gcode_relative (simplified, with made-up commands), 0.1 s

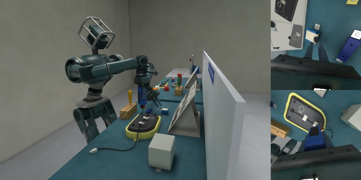R 528 -131 246, 0 -1 -100, 84 -54 0, 42. L 472 219 67, 56 12 -82, -80 -18 -57, 19. Base. Camera 1015 -925 524, -54 80 -25, 83 55 -4

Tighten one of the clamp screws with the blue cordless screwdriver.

T1 G91 G1 X-0.9 Y-0.2 Z-2.4 A0.0 B0.0 C0.0 S31.8
